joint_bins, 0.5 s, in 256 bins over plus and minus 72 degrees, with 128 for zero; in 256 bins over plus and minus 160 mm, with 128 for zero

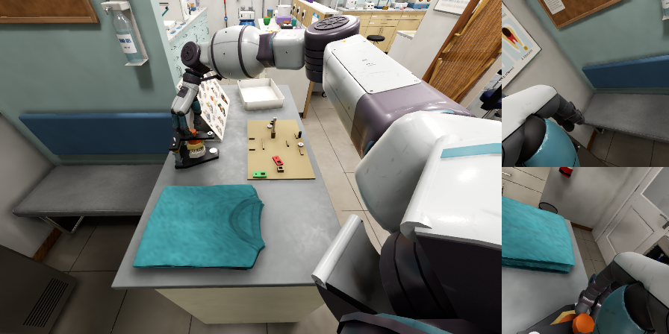R joints 120 51 -110 70 137 -77 -90, 766 -361 141, -1 -1 -100, -16 99 -1, 21, tips 22 37 153, 34 78 155, 8 78 154. L joints 106 39 -45 106 61 -110 49, 721 175 466, 1 0 -100, -100 0 -1, 119, tips 22 14 152, 30 -130 154, 6 -130 154. Torso joints 487. Base. Head -47 45. Camera 166 -59 573, 48 -51 -71, -73 -68 0

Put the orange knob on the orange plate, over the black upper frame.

145 143 108 160 98 182 217 14 128 128 128 128 128 128 128 128 128 128 128 128 128 128 128 128 255 128 128 128 128 128 128 128 128 128 128 128 128 128 128 128
